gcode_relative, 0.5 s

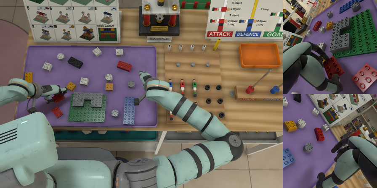R 433 -249 923, 0 1 -100, 95 30 0, 37, tips 13 6 95, 12 73 96, 5 37 62. L 402 125 851, -7 -5 -100, -57 82 0, 27, tips 14 -13 91, 13 -67 92, 5 -38 53. Base. Camera 19 -237 1949, 35 0 -94, 1 -100 0

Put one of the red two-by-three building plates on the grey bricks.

T1 G91 G1 X0.0 Y0.0 Z0.0 A0.0 B0.0 C0.0 S36.5
T2 G91 G1 X-28.0 Y-47.4 Z9.3 A2.3 B-3.7 C-20.8 S12.1
T2 M100 (thumb) -1.0 -0.2 0.0
T2 M100 (middle) 0.0 -0.5 -1.7
